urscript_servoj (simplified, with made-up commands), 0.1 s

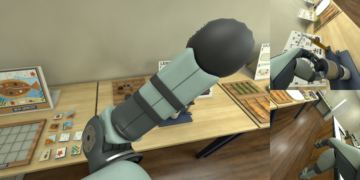R joints 167 21 31 129 52 -10 19, 444 -221 1182, 0 0 -100, 91 -42 0, 81, tips 13 -8 103, 20 86 105, 5 88 106, -9 34 55. L joints 139 -10 -38 119 -30 11 4, 493 348 1063, -1 2 -100, -97 -25 0, 35, tips 13 -16 105, 20 -63 105, 5 -63 106, -8 -34 53. Torso joints 818. Base. Head 65 46. Camera 88 73 1552, 29 63 -72, 91 -42 0
right: servoj([2.9183, 0.3743, 0.5384, 2.2602, 0.9029, -0.1674, 0.3341])
right: rq_move(0)
right: set_thumb([0.013, -0.008, 0.103])
right: set_index([0.020, 0.086, 0.105])
right: set_middle([0.005, 0.088, 0.106])
right: set_ring([-0.009, 0.034, 0.055])
left: servoj([2.4273, -0.1680, -0.6665, 2.0823, -0.5257, 0.1941, 0.0715])
left: rq_move(144)
left: set_thumb([0.013, -0.016, 0.105])
left: set_index([0.020, -0.063, 0.105])
left: set_middle([0.005, -0.063, 0.106])
left: set_ring([-0.008, -0.034, 0.053])
set_torso([0.818])
set_base([0.000, 0.000, 0.0000])
set_head([1.1374, 0.8089])

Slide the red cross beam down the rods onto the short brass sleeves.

right: servoj([2.9191, 0.3749, 0.5383, 2.2612, 0.9030, -0.1671, 0.3344])
right: set_index([0.020, 0.088, 0.106])
right: set_middle([0.005, 0.088, 0.105])
right: set_ring([-0.009, 0.033, 0.055])
left: servoj([2.4477, -0.1748, -0.6712, 2.0852, -0.5293, 0.1745, 0.0713])
left: rq_move(142)
left: set_thumb([0.013, -0.015, 0.105])
left: set_ring([-0.008, -0.034, 0.055])
